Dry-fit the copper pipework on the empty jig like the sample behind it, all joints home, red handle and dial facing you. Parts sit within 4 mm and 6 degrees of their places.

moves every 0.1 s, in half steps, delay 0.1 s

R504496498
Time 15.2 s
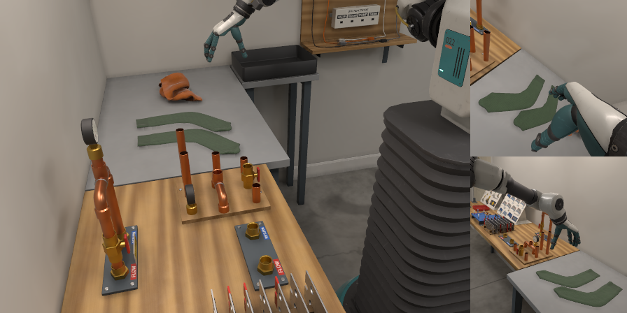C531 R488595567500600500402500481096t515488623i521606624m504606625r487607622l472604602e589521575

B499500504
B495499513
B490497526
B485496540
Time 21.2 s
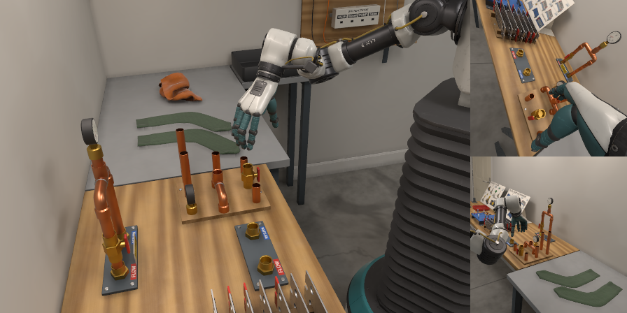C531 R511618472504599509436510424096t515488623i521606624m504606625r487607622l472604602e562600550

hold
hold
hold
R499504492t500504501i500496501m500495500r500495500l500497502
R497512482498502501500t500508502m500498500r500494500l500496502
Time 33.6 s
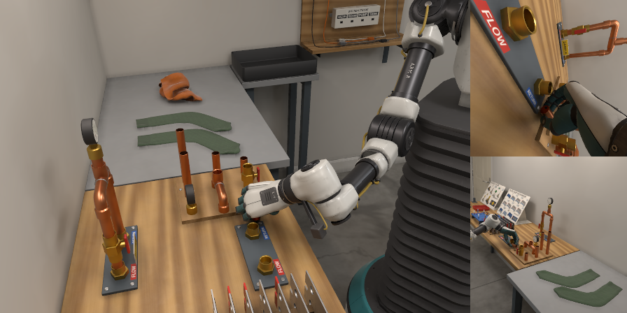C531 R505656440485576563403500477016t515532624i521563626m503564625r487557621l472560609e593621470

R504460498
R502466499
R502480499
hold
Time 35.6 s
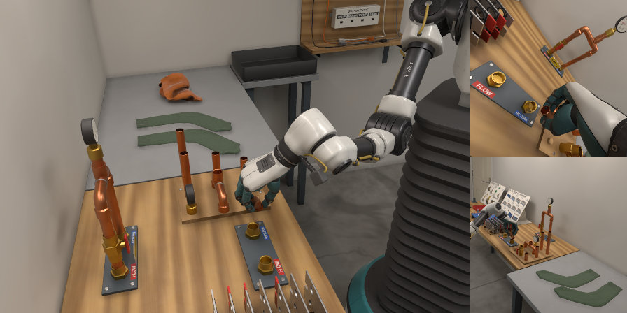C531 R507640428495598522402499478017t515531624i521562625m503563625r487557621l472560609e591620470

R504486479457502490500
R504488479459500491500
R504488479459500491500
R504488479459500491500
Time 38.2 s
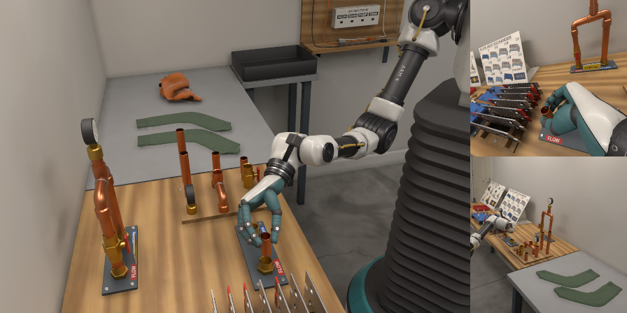C531 R509639399516557420402501481017t515531624i521562626m503563625r487557621l472560609e590629489

R503508497
R503510497
R502510499
R504510498
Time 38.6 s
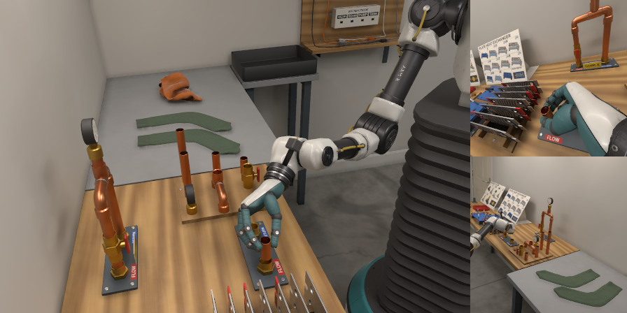C531 R509641398516557420402501481017t515531624i521562626m503563625r487557621l472560609e590629489

R502508499
R504508500
R503510501497500499500
R503510503496500500500
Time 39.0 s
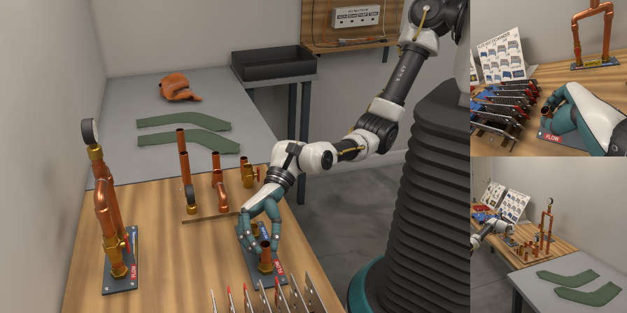C531 R509644398516557420402501481017t515531624i521562626m503563625r487557621l472560609e590629489

R502510504494500501500
R504512505494500502500
R502496499502500499500t501510497i500494498m501496498
Rt501511497i500493498
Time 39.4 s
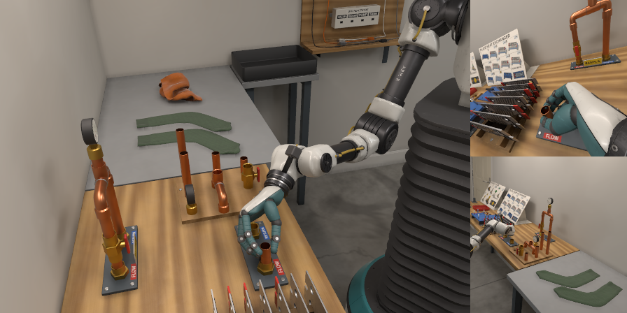C531 R509645398516554417402499481017t515531624i521562626m503563625r488556621l472560609e590630490

Rt501512497i500492498m501495498l500499500
R503496501
hold
hold
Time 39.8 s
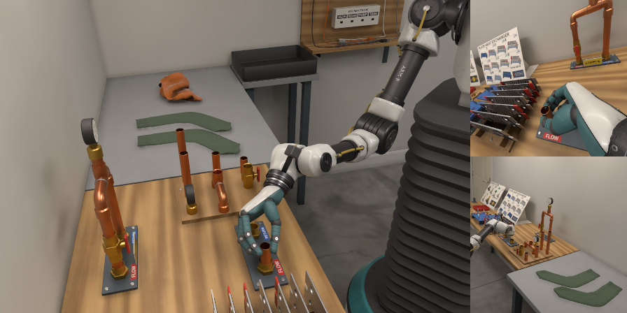C531 R509645398517555418402501481016t515531624i521561626m504563625r488556621l472559609e590629490

Rt501509498i499495498m500496499
R503500501
R503506501496500502500
R503510503494500502500
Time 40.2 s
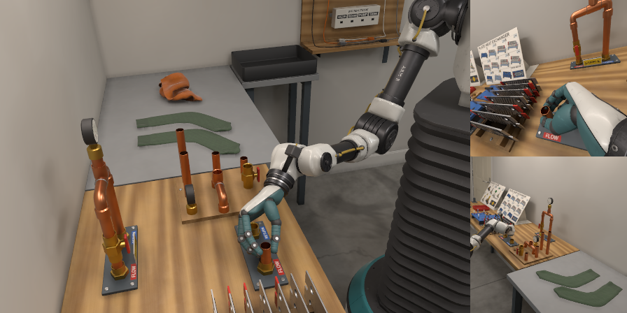C531 R509645398516555418402501481016t515531625i521562625m504563625r488556621l472559609e590629490

R504514505t501511497i500494498
R502496499504500498500t501513496i500493498r500502501
hold
hold
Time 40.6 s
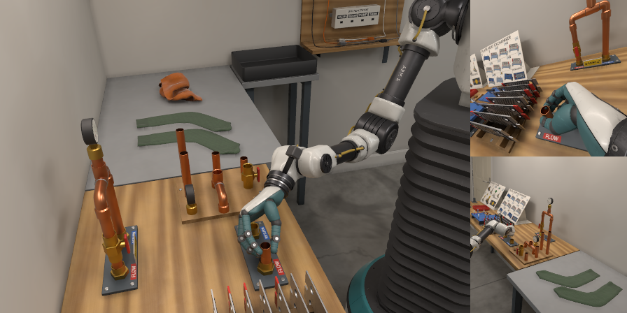C531 R509645398516554417402499481016t516531625i521562625m504563625r488556620l472559609e590630490

Rt500512497r499500500
R504492500
hold
R504492500503500501500t500508498i500494499
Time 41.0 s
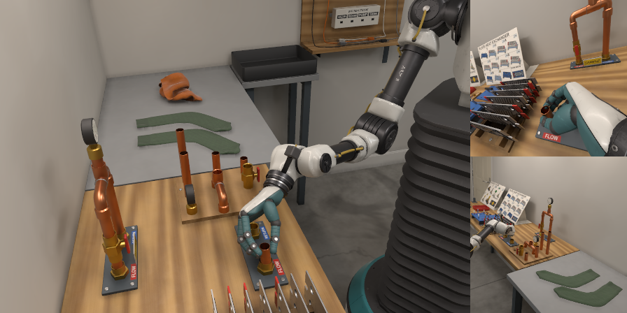C531 R509645398516555418402500481016t516532625i521562625m504563625r487557621l472559609e590629490

R504486498
R502478499r501500500
R502474499
R503476501
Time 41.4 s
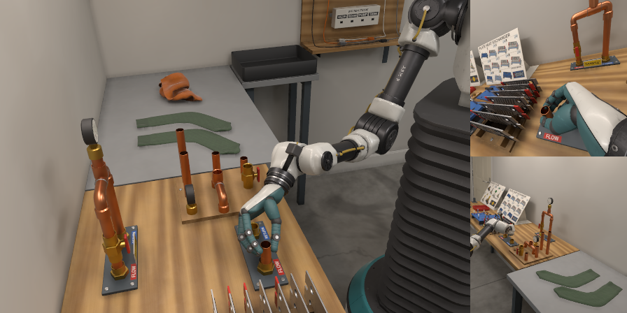C531 R509644398516556419402500481016t515531625i521562626m504563625r487557621l472559609e590629489

R503482501
hold
hold
hold
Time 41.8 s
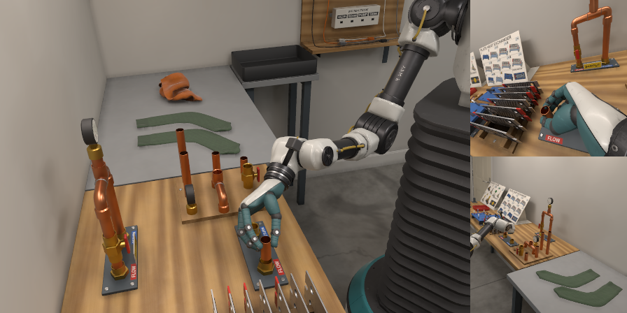C531 R509641398516556419402500481016t515531625i521562626m504563625r488557621l472559609e590629489

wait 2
R504502498
R504506498
R504510498
R503510501
R503510501
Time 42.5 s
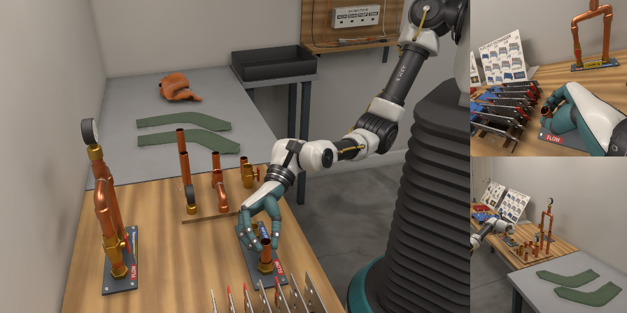C531 R509642398516556419402500481016t515531625i521562626m504563625r488557621l472559609e590629489

R503508501
R503508501498500501500
R503510501
R503510501496500502500
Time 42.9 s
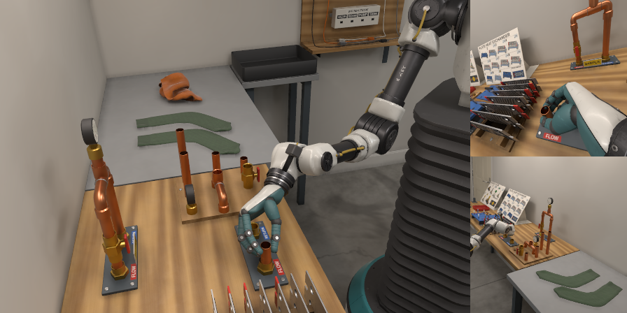C531 R509645398516556419402500481016t515531625i521562626m504563625r488557621l472559609e590629490

R503512503496500502500t501510497i499494498
R502496499500500500500t501512496i499493497r499502501
R502496499504500498500t501513496
hold
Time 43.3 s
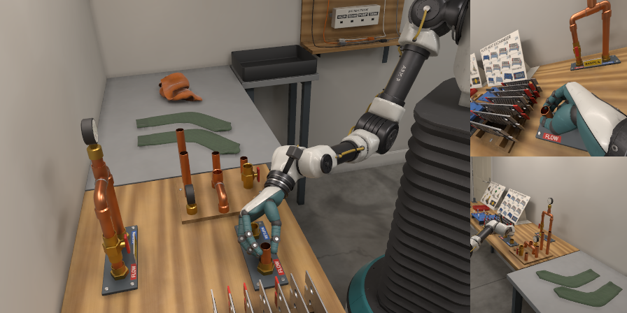C531 R509645398515554417402498481016t516531624i521561626m504563625r488556620l472559609e591630490

Rr500501501
hold
hold
R504498500i500492498m500496498r500501500
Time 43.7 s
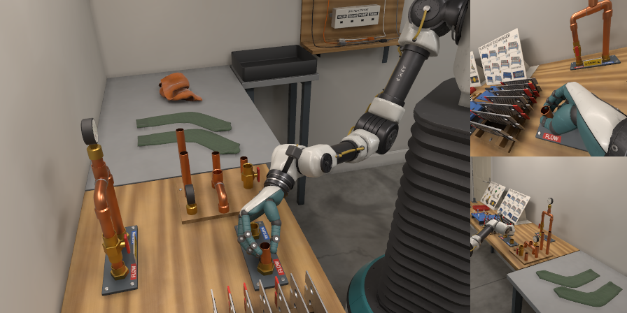C531 R509645398516555418402499481016t516532624i521562625m504563625r488556621l472559609e590629490

R504502500
R504506500
R503510503498500501500
R503514503496500500500
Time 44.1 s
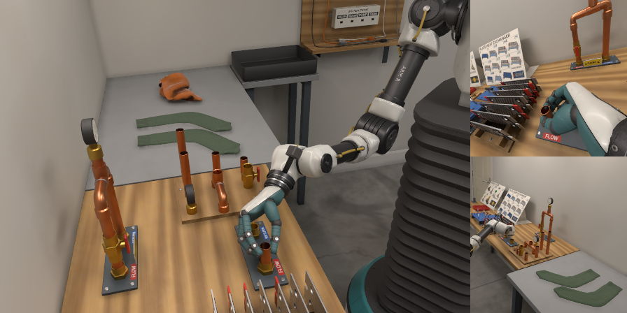C531 R509645398516555418402499481016t516532624i521561626m504563625r488556620l472559609e591630490

R502496499500500500500
R504496498506500498500r499503501
R503494497504500498500
Rr499500500
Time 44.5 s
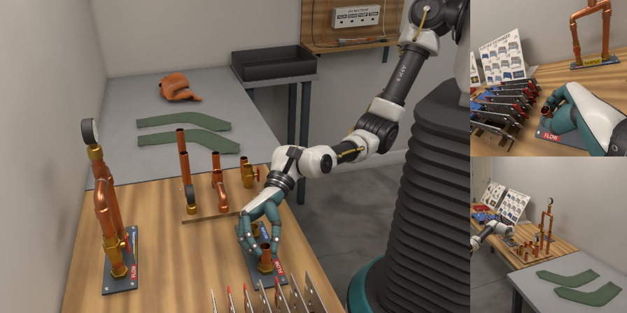C531 R509646398516555418402499481016t516532624i521561626m504563625r488557621l472559609e591630490

R503492501
hold
R503494501t500509498i499494498m500497499
R504490500
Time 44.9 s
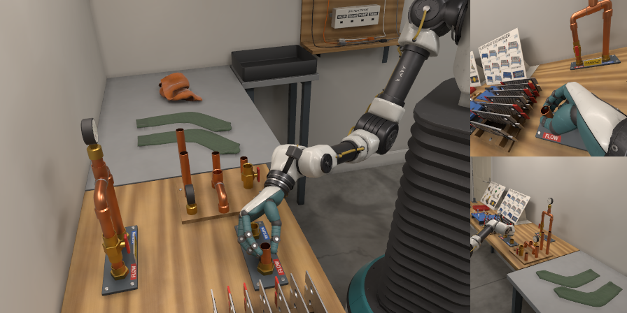C531 R509645398516555418402499481016t516532624i521561626m504563625r487557621l472559609e591630490

R504480500
R503474501
R502474499
R502480499
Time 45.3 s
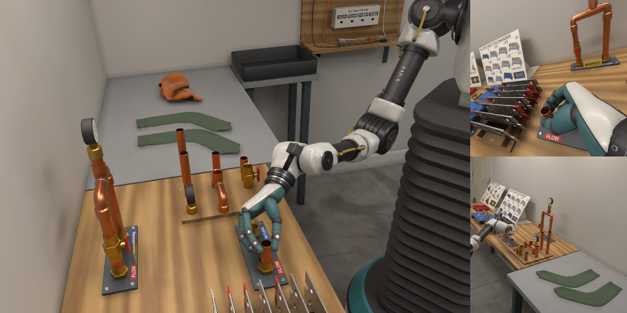C531 R509643398516555418402499481016t515531625i521561625m504563625r487557621l472559609e591630490

hold
hold
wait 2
R503498501
R503504501
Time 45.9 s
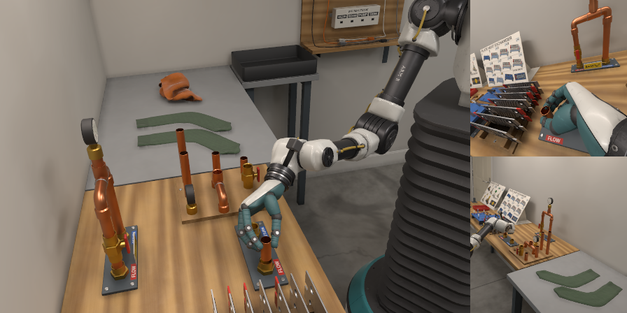C531 R509641398516555418402499481016t515531625i521561625m504563625r487557621l472559609e590629490

R503508501
R503510501
R503510501
R503510501
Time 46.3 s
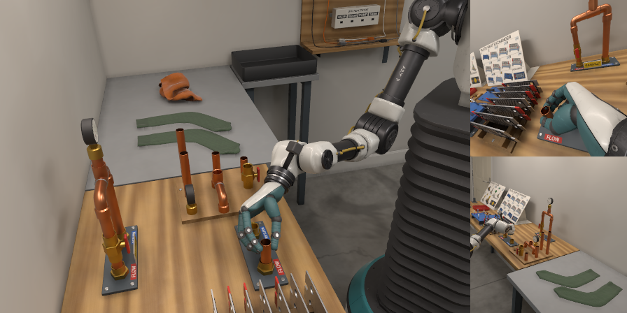C531 R509643398516555418402499481016t515531625i521561625m504563625r487557621l472559609e590629490

R502508499
R502508499
R504508498
R504510500
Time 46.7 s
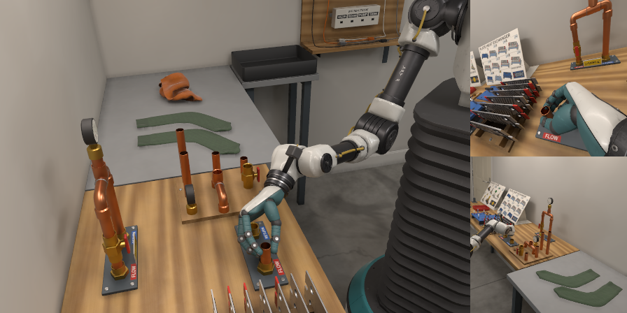C531 R509646398516555418402499481016t515531625i521561625m504563625r487557621l472559609e591630490

R503508501
R504504500501500497500
Rt501512496r501499500
Rt501513496i500493498
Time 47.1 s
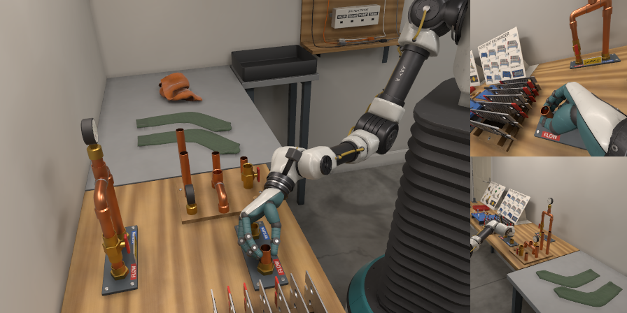C531 R509647398516555418402500481016t515531625i521561625m504563625r487559621l472559609e591630490

Rt501513496r501498499
Rt500510497i500494498
Rt500504499i500498499m500499500r500499500
Rt500499500i500501500m500501500r500501500l500501500
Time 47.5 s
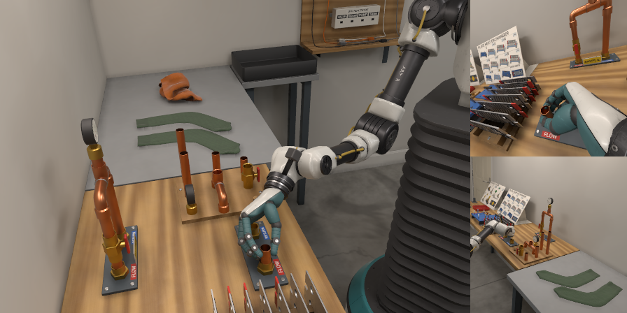C531 R509647398516555418402500481016t516532624i521562625m504563625r488559621l472559609e591630490

Rt500497500i499503500m500503500r500503500l500503500
Rt500495500i499505500m500505500r500505500l500506500
R502498499t500491500i500510500m500510500r500512500l500513500
Rt499493500i500507500m500506500l499512500
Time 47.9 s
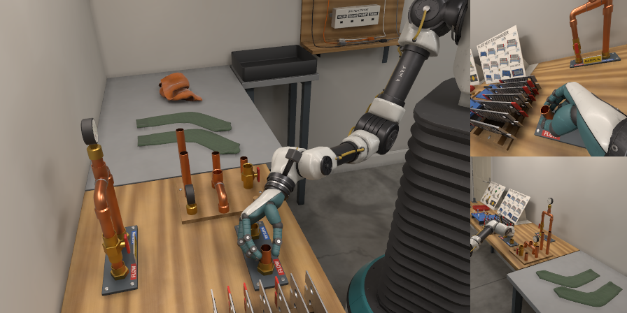C531 R509647398516555418402500481025t516527624i521566625m504567625r487563621l472563609e591630490

Rl500509500
hold
hold
R503494501
R502482499
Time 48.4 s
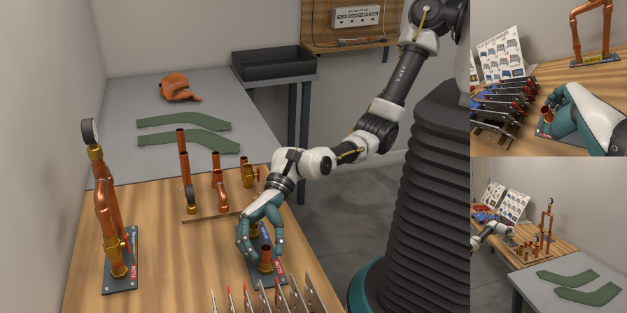C531 R509647398516555418402500481036t515521624i521572625m504572625r487572621l472574609e591630490

R502466499i500501500r500501500
R502440499
R503422501t500499500m500501500l500501500
R501422508
